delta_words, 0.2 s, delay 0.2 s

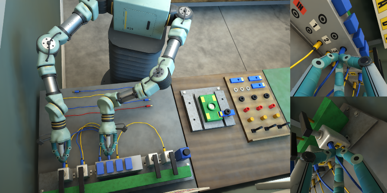R -240 1037 154, 13 58 -81, -25 80 54, 1, tips 0 -15 145, 6 -4 148, -2 3 148. L -36 1035 186, 8 43 -90, 4 -91 -42, 0, tips 0 7 144, 5 -4 149, -8 -3 150. Base. Camera 1134, 12 90 43, 99 -13 0

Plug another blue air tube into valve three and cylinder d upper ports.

R away 2 tipaway 0 open 2t500503499i488500494m510492493 L left 2 down 1 away 4 tipaway 0 open 7t500505499i504498500m496498500 B500500500
